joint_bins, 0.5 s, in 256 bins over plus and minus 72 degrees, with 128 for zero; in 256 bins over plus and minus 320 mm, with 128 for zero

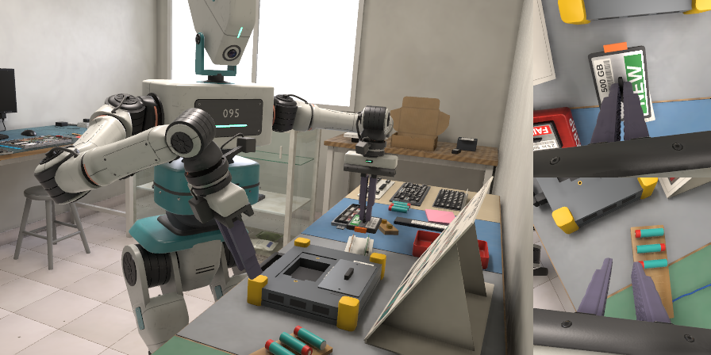R joints 69 42 -48 80 -91 98 -50, 546 -212 151, 5 42 -91, 99 -12 0, 28. L joints 74 67 -67 123 -91 100 -3, 370 291 114, 0 1 -100, -85 -53 0, 5. Torso joints 327. Base. Camera 1172 -663 492, -77 59 -23, 60 80 5

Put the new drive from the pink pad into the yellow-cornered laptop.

128 128 128 128 128 128 128 56 139 82 115 114 125 130 157 0 128 128 128 128
